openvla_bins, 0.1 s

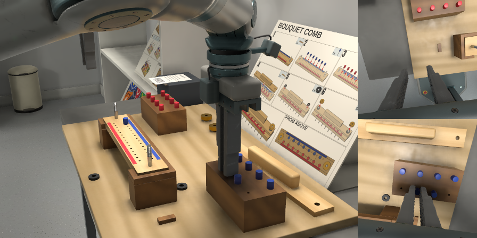R 85 81 773, 3 94 35, 35 32 -88, 11. L -228 -145 1138, 4 94 35, 35 31 -88, 42. Camera 441, -3 -94 -35

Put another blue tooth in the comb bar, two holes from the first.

128 127 128 128 128 128 0 128 128 128 128 128 128 83
